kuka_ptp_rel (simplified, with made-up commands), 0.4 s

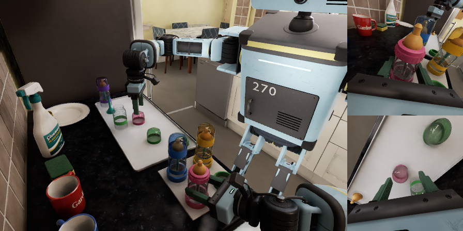R joints 102 73 -84 104 -91 92 81, 442 -434 94, 0 -1 -100, 78 63 0, 71. L joints 70 25 -58 75 -59 49 -72, 565 -5 66, 8 -96 -26, -100 -8 0, 56. Torso joints 473. Base. Camera 881 215 516, -61 -60 -52, -71 71 1

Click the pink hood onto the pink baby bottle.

R: PTP_REL {A1 -1.55, A2 2.28, A3 -0.29, A4 -1.00, A5 -0.35, A6 -1.75, A7 -4.20}
L: GRIP(50.4)
